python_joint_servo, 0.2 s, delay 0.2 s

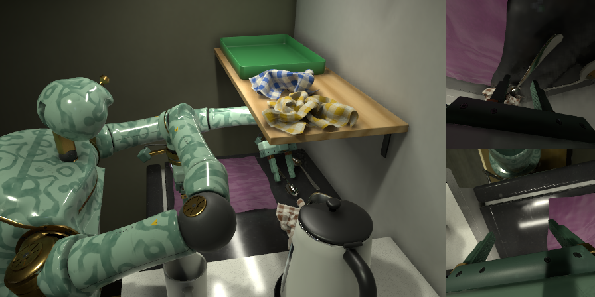R joints 132 19 -82 113 -103 117 -122, 406 -28 125, 0 0 -100, 0 100 0, 110. L joints 106 22 -75 37 141 -98 -38, 741 168 24, 9 -59 -80, 99 15 0, 43. Torso joints 146. Base. Camera 348 -768 679, 18 86 -48, 98 -21 -1
right.servo_j([2.306, 0.328, -1.432, 1.972, -1.793, 2.038, -2.132])
right.gripper.move(0.110)
left.servo_j([1.855, 0.385, -1.308, 0.650, 2.457, -1.715, -0.655])
left.gripper.move(0.043)
torso.move(0.146)
base.move(0.000, 0.000, 0.000)

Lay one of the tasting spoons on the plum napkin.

left.servo_j([1.853, 0.382, -1.307, 0.646, 2.452, -1.711, -0.659])
